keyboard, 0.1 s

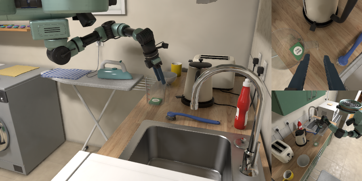R 119 369 1067, 34 92 22, 40 8 -91, 34. Camera 1447, -1 37 93, 100 2 0

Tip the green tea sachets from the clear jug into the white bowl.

> d5 f10 i1 q3 l2
